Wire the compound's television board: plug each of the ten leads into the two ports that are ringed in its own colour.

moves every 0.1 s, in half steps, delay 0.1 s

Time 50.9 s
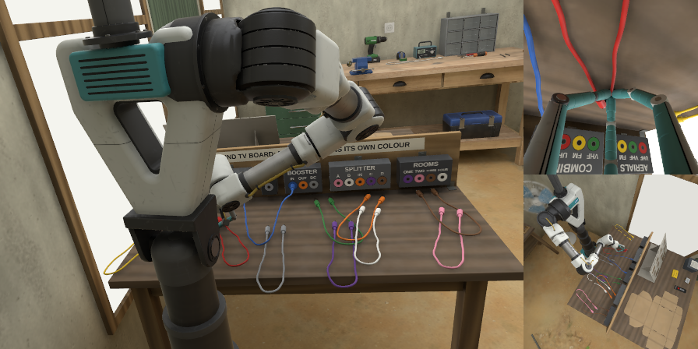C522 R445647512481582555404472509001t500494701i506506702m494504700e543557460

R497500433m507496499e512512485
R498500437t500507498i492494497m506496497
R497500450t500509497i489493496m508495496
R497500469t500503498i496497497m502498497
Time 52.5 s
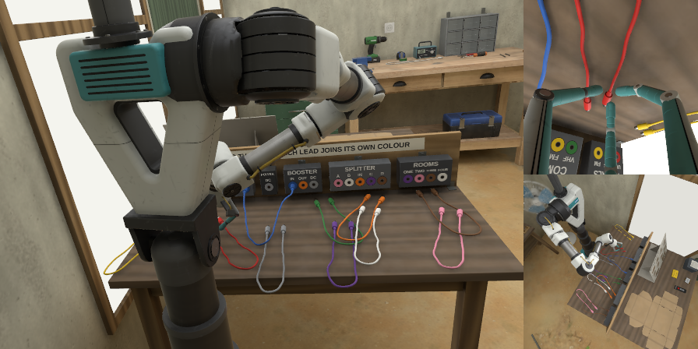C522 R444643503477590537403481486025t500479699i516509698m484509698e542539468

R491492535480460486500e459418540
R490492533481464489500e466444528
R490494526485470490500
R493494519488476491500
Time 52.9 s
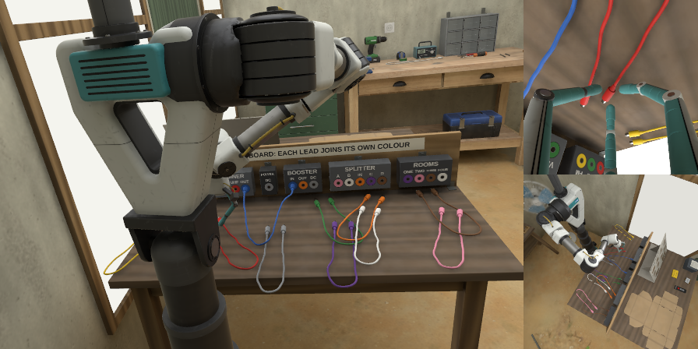C522 R444643507478594524406486470031t500477699i519511700m481511699e537530473

R493496512492484493500
R495496507495490496500
hold
hold
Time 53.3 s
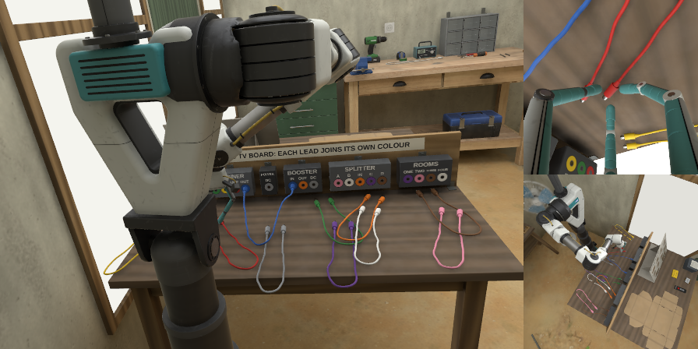C522 R443643509479596517409487461032t500477699i519511700m481511699e533525476

hold
hold
R497500497500496500500
R496504494500492500500
R494512493500488500500
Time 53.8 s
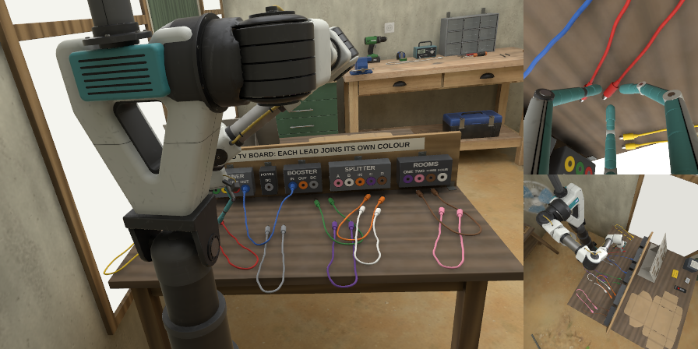C522 R443643509479596516409487460032t500477699i519511700m481511699e533525476

R492520493501488498500
R494526493501490498500
R496524494t500502500i498498500m502499500
R497518497t500504500i496497500m504498500
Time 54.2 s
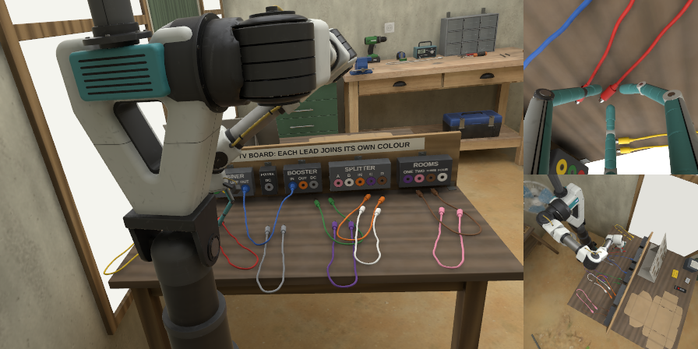C522 R442646508479597515412488454032t500477699i519511700m481511699e531527476

R497512497t500504500i496497500m504498500
Rt500504500i496498500m504498500
R498506499t500504500i496498500m504498500
Rt500504500m504498500
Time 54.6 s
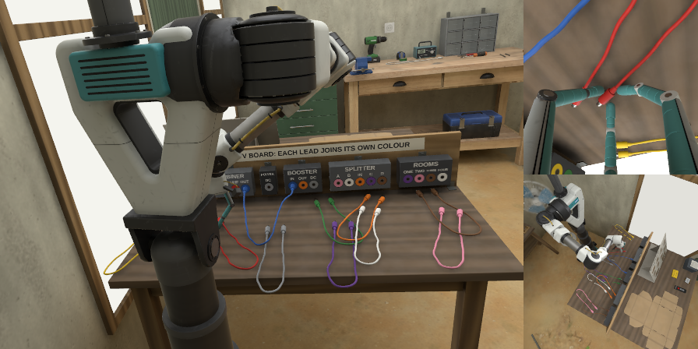C522 R442647508479597515412488453022t500482699i515509699m485509699e531528476

R498506499t500504500i497497500m504498500
Rt500499500i501499500m500499500
Rt500506498i492494497m509494496
Rt500513495i484489493m517489492
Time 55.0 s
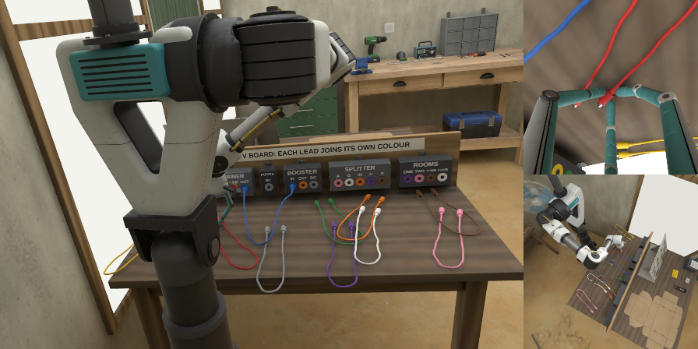C522 R442647508479597515412488453017t500485699i512508699m488508700e531528476

Rt500518493i478486490m523486489
Rt500518494i482487492m517487492
R497496497t500517494i483487492m511486494
R494478498
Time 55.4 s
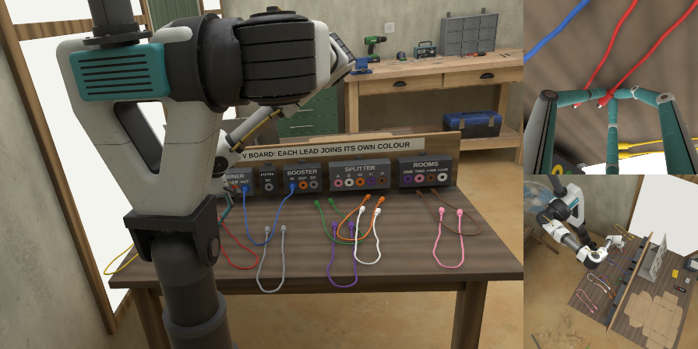C522 R442648508479597515412488453008t500486698i508506698m496507696e531528476

R483452500500506500500m510485495
R462420505501514496500t500512496i491490495m503489497
R439410516502522494500i492490496m503488498e449450522
R416420542503528491500t500513496i493490496e415458528
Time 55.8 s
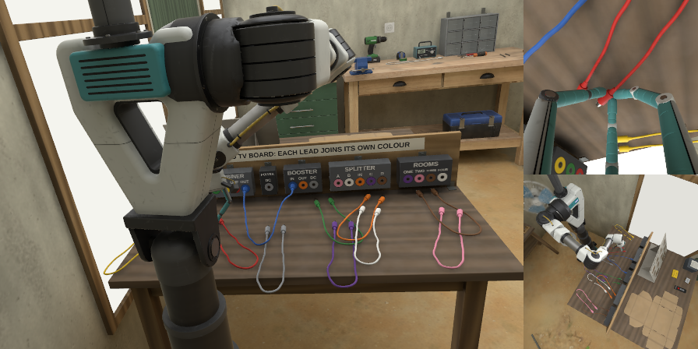C522 R440642509479597515411488455008t500485698i507506697m495506697e531525477

R401442566503530491500t500514496e389476529
R395466587503532491500e369496526
R392484596505532491500e363512518
R392492603505532491500t500515495i494490496m503489497
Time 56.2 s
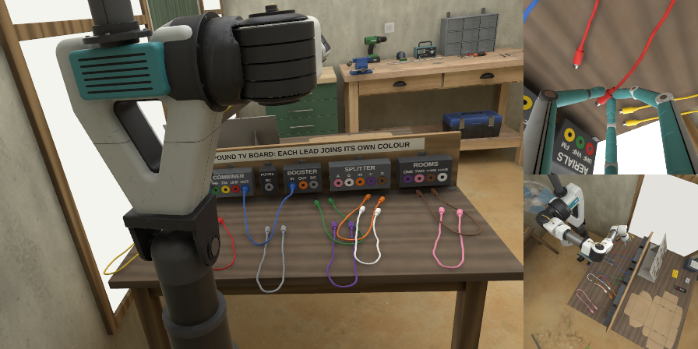C522 R426632519488597520404494471009t500484698i507505698m494505698e510520482

R393498599505530491500e358554497
R397506588507528494500t500518494i492488495m504487496e367580485
R410514569505524493500t500520493i490487494m507485495e377588474
R430516555504518495500t500522492i488485493m509484494e393576471
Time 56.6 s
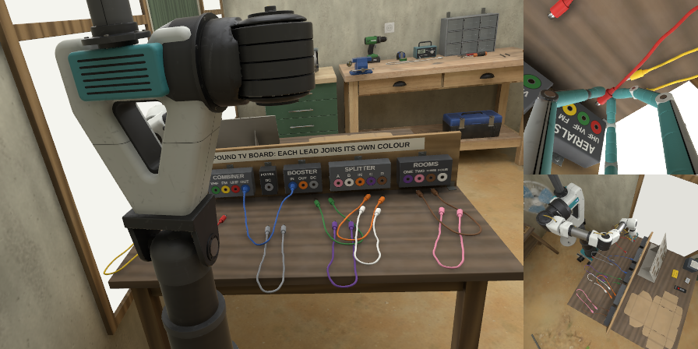C522 R410632535495597523401498487009t500484698i507505697m494504698e489530481

R452512544503512497500t500520493m508483494e419564472
R472508536t500517494i492487494m505485495e448566472
R490504528503504499500t500514496i496490497m501489498e471562474
Ri497490497e488548481
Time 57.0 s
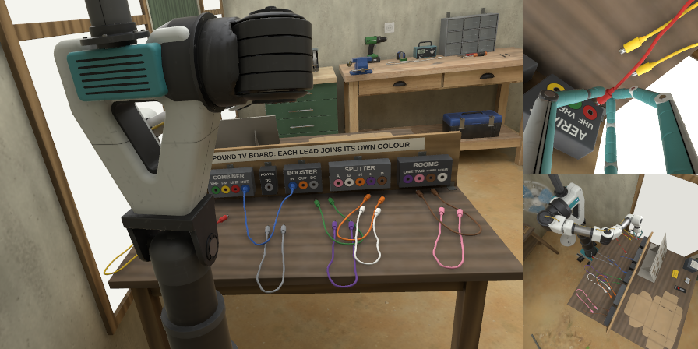C522 R402634542498597524400500493008t500484699i507505697m494504697e478540476

R504500508t500516495m501490498
Rt500519493i497490497
hold
R501498498502500501500t500518494i497489497
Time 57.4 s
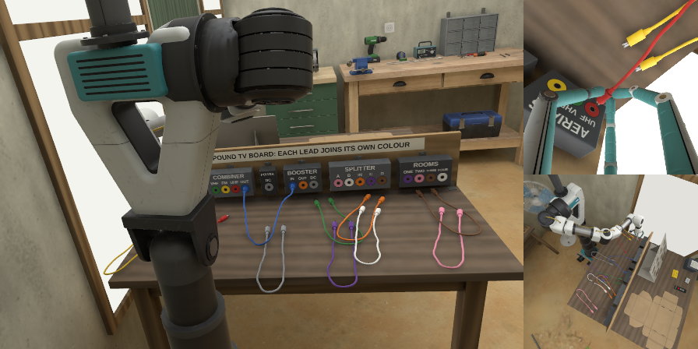C522 R402635544499597525400501494009t500484699i507505698m493504698e477543475

Rt500516495
hold
hold
R501496503502498501500t500517494
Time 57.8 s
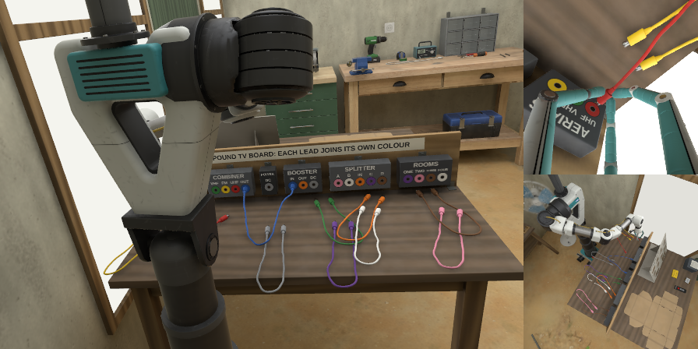C522 R402635544499597525400500494009t500484699i508505698m493504698e478544475

R500494506504496500500
R499492515e494526487
R504496518e488550476
R505500515504500500500e489554477
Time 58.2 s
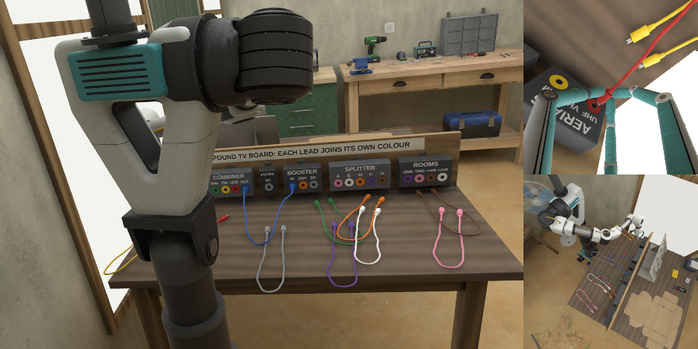C522 R402634546498596527400501492009t500484699i508505698m493504698e478544475

R504500512509500499500
R504500508518500496500
R500498504527500497500
R501500503527500497500i494488496
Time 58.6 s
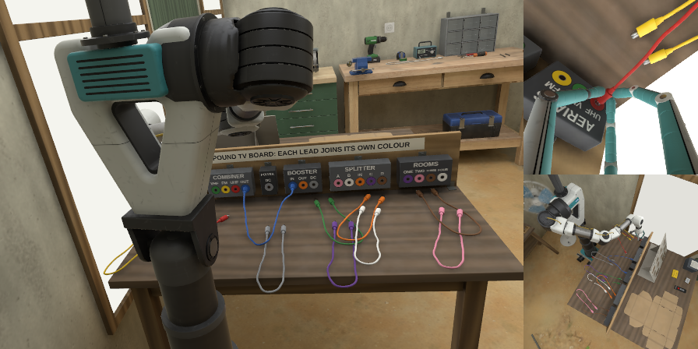C522 R403634548499595532400502492009t500484699i508505698m493504698e477551472

R501498503522500498500t500519493i492486495m504488496
Rt500521492i489485493m506486495
Ri488484492m507485494
Ri489484493
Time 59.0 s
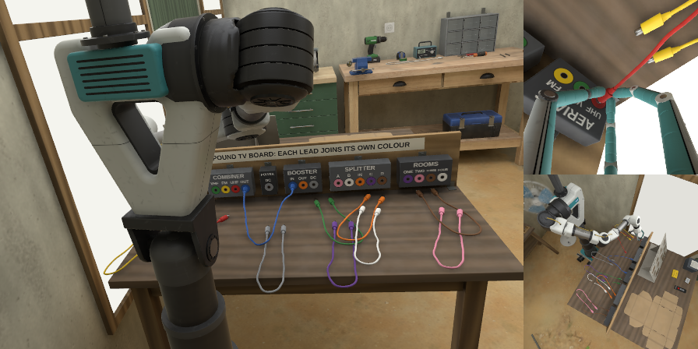C522 R403634548500591541400504493009t500484698i508505698m493504698e480553472

hold
hold
R503498510504500500500t501530487i482480489m513480491
R506500513t501532486i480479488m515479490
R505500515t501528488m515479489
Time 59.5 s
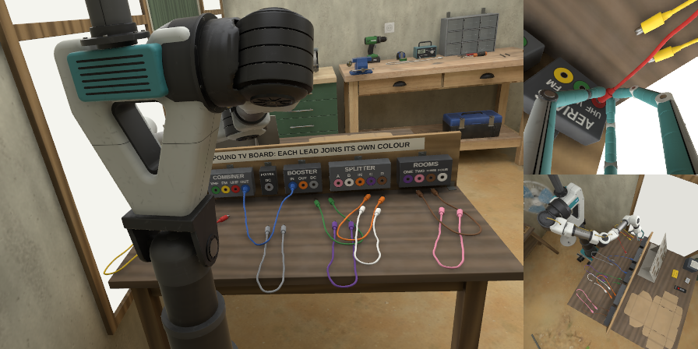C522 R403634549500591542400504493008t500485698i508505697m494504698e480554472

Rt500525491i472483485m527484485
R504498506
R502498501
hold
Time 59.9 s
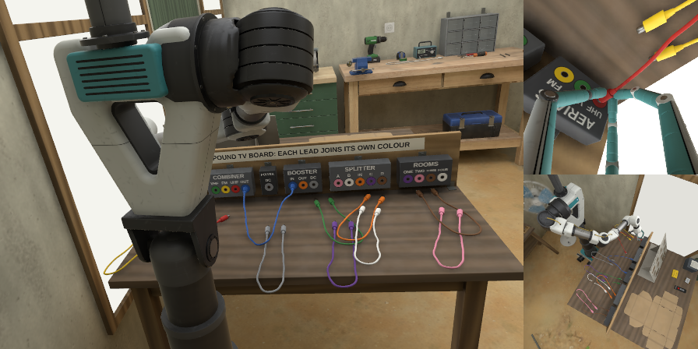C522 R403634549500590543400504493007t500487697i507507697m496506697e480554472

R500498500
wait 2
R504498501500496500500
R506498500500492500500
R508498503500488500500
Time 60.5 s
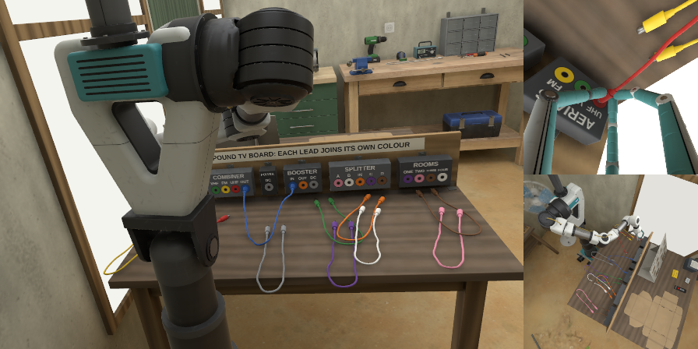C522 R403634549500590543400504492007t500487697i506507697m496506697e481554472

R507498505
R506498513
R506498519503500499500
R504498525503504499500
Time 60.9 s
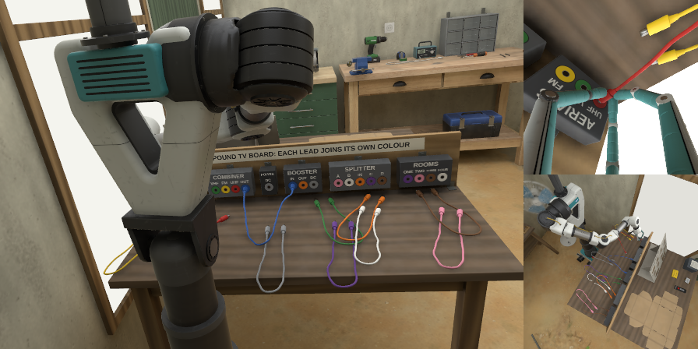C522 R403634549498590543401504487007t500487697i506508697m497506697e483554472

R503496527503506499500
R503496527
R502498522
R504500508
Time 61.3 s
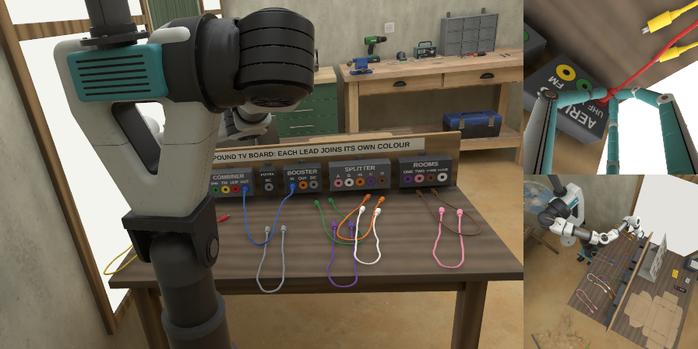C522 R403634550499590543401504489008t500487697i508508698m498507697e481554472

R501500492
R501500492
R501500492
R500500494500500500500
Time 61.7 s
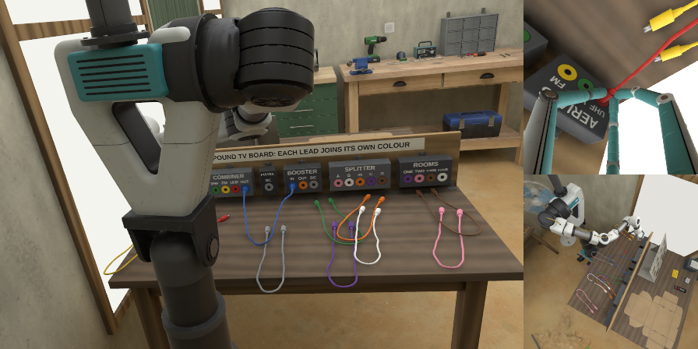C522 R404634550499590544401504490007t500487697i508507698m499507697e481554472

Rt500521493i477483488m519483488
Rt500517495i481486491m515485491
Rt500520493i478484489m519484489
Rt500517494i482487491m516487491
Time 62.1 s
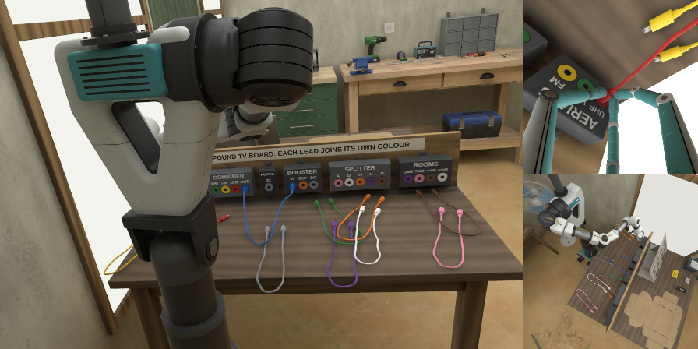C522 R404634550499590544401504490007t500487698i507507698m498507697e482554472

Rt500506498i494496497m505495497
R500498494t500499500i501500500m499500500
Rt500499500i501501500m499501500
R499496491t500498500i502500500m499501500
R500486487t500498500i503501500m499501500
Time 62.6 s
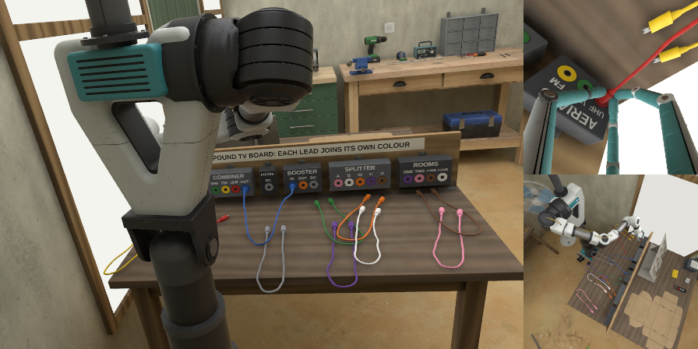C522 R404634550499590544401504490011t500485698i508508698m496508697e482554472

R503474480499502502500
R514464462499510504500t500495501i507503501m491503501
R529462445495520507500t500495501i507502501m488503502e550498508
R555466433492530510500t500497501i507501501m489502502
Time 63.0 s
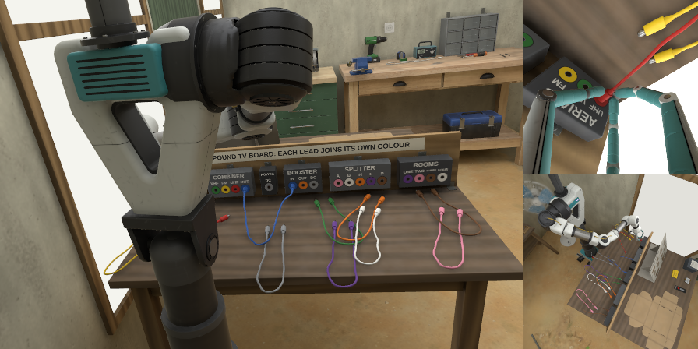C522 R405631546499590543400503492020t500480698i513510698m491510698e487554473

R580474427490538511500t500499501m493501501
R601484429489544513500
R616492430488546515500t500499500
R621494434488546515500
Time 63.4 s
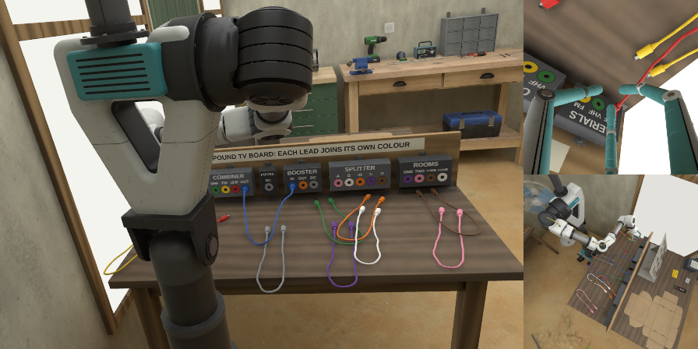C522 R417628535501592539401497512030t500478700i518511699m481511699e502558471

R622496434488546515500i501501500m499500500
R619502438487546512500e610532462
R616508447487544512500
R601522465490540511500
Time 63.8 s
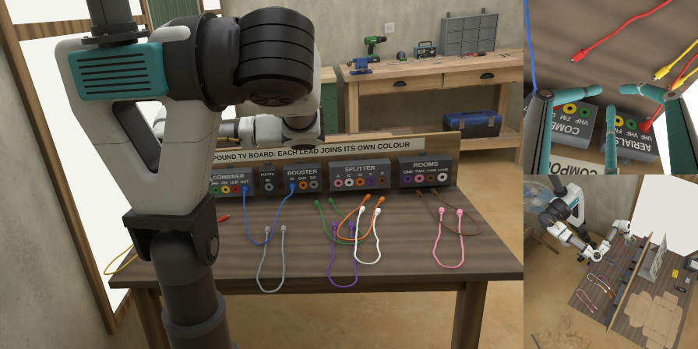C522 R433628526502594533406491533032t500478699i519511699m481511699e516563467

R583534484490534509500
R559538496493528508500
R537532503493520506500
R520522503497512503500
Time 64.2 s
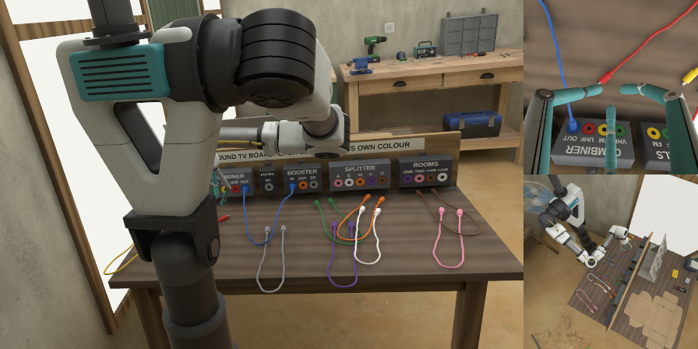C522 R448632522502596527415487552032t500478699i519512699m481512699e528567461

R510510502
hold
hold
hold
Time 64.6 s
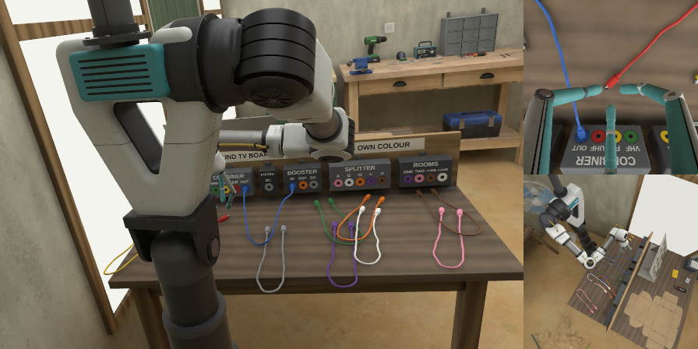C522 R451635522502597526418487556032t500478699i519512699m481512699e529568459

hold
R491514501
R485530501500502500500
R480550501
R480560501500504500500
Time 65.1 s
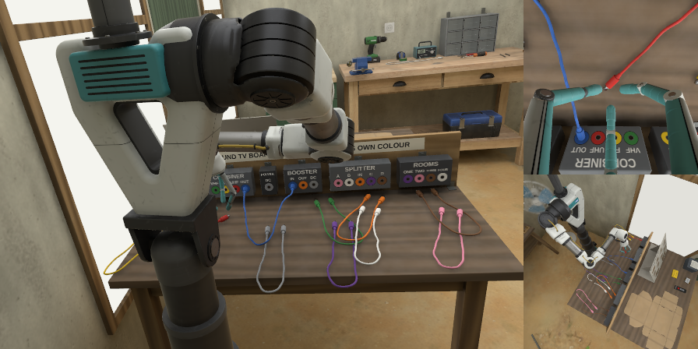C522 R450637522502597526418487556032t500478699i519512699m481512699e528569459

R485558501
R489546500t500502500i499499500m502499500
R496530499t500504500i497498500m504498500
R496516499t500504500
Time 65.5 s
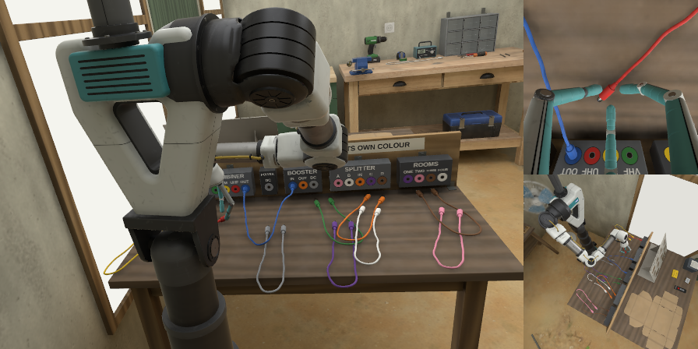C522 R448645523503597525419487558031t500478699i519511699m481511699e525572458

R498508499t500504500i497498500m504498500
Rt500504500i497498500m504498500
Ri497498500m503498500
Rt500504500i497498500m503497500
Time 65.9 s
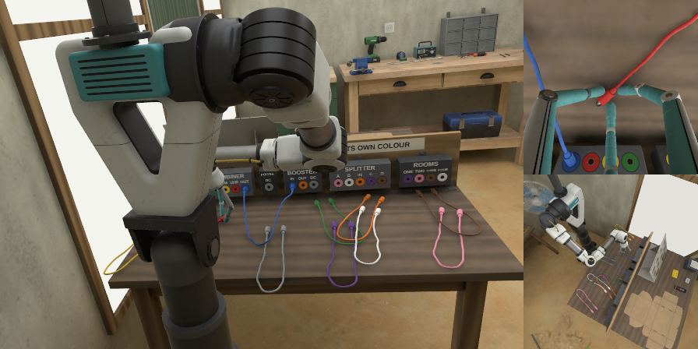C522 R448647522503597526419487558021t500483699i515509699m486509699e524573457

Rt500499500i497498500m504497500
Rt500499500i501500500m500499500
Rt500506498i492495497m508495497
Rt500514496i484490494m516490493
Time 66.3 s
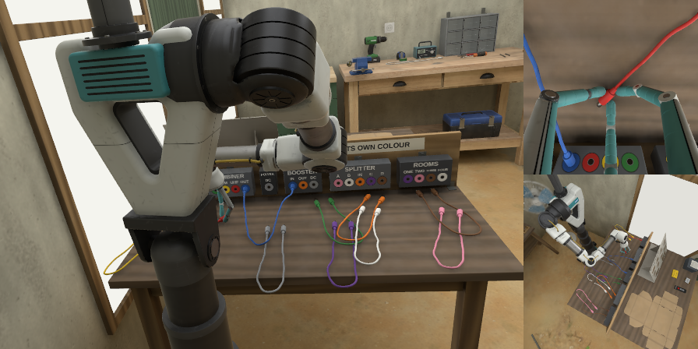C522 R448647523503597526419487558017t500484699i513508699m488507700e524573458

Rt500513496i485491494m515491493
Rt500503499i499498499m502497499
R499500497t500498500i505502501m494501502
R499498497t500497500i506502501m493501502
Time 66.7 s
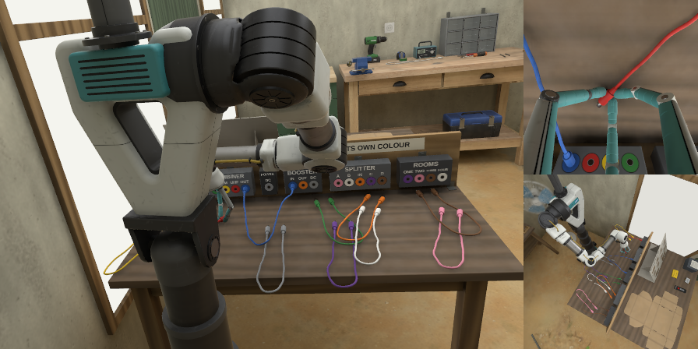C522 R448648523503597526419487558011t500485698i509507698m493507698e524573457

R499496497t500496501i506502501m493501502
R499486497t500496501i505501501m495501501
R498476499t500494500i504502500m495502500
R498470499t500496500m496502500
